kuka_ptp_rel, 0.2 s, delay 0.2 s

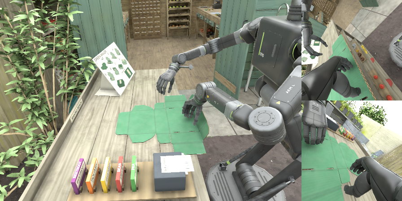R joints 45 50 -57 92 85 -36 -30, 526 -186 938, 20 20 -96, 59 75 28, 50, tips 15 14 124, 21 79 125, 4 80 125, -12 80 122, -28 82 109. L joints 54 34 -77 106 56 -60 -20, 404 43 892, 22 18 -96, -9 98 16, 67, tips 15 -6 125, 21 -87 125, 4 -88 126, -12 -88 122, -28 -90 109. Torso joints 392. Base. Camera 589 888 1519, 3 -86 -51, -100 0 -5

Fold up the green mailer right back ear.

R: PTP_REL {A1 -2.75, A2 -4.62, A3 7.00, A4 -9.31, A5 11.25, A6 -6.93, A7 -18.19}
R: GRIP(50.5)
L: GRIP(67.1)
